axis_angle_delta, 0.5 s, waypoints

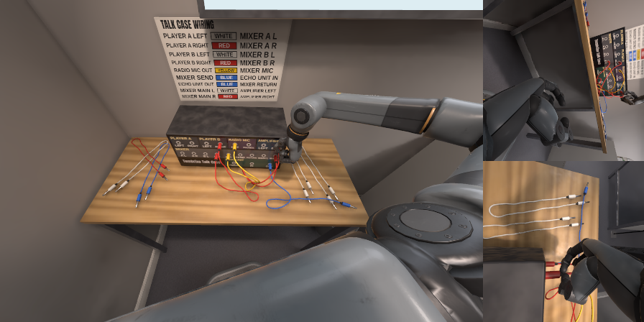R 471 -270 963, 51 44 -74, -63 -39 -67, 0, tips 15 38 107, 24 52 109, 6 45 63, -14 43 56. L 82 147 736, 21 -96 20, -87 -9 48, 12, tips 17 -26 108, 26 -66 109, 6 -44 75, -13 -40 66. Base. Head -16 52. Camera 116 -19 1440, 59 -17 -79, -28 -96 0

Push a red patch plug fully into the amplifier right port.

right position: -0.2 0.1 -0.1; rotation: -0.22 -0.90 -0.37 1.1; thumb: 0.3 0.0 -0.1; index: 0.0 -0.1 -0.3; middle: 0.0 -0.1 0.5; ring: 0.0 -0.1 0.4
left position: 0.3 -0.1 0.0; rotation: 0.29 0.96 0.01 0.3; gripper: 1.2; thumb: 0.0 0.0 0.0; index: 0.0 0.0 0.0; middle: 0.0 0.0 0.0; ring: 0.0 0.0 0.0
base: 0.1 0.0 0.1
